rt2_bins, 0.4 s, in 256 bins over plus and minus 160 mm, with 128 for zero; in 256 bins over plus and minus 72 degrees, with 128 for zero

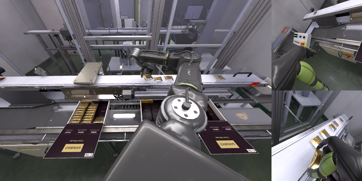R 334 -623 196, 4 -4 -100, -55 -83 1, 45, tips 15 6 124, 15 87 125, 6 44 68, -10 41 61, -21 40 55. L 448 253 361, 0 0 -100, -100 0 0, 96, tips 15 12 123, 21 -106 124, 4 -106 125, -13 -107 122, -28 -104 102. Base. Head -56 45. Camera 65 -69 627, 40 -59 -71, -83 -56 0

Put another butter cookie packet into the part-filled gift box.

0 162 184 136 134 129 184 175 128 128 128 128 128 128 128 128 128 128 128 128 128 128 128 129 128 128 128 128 128 0 128 128 128 128 128 128 128 128 128 128 128 128 128 128 128 128 128 128 128 128
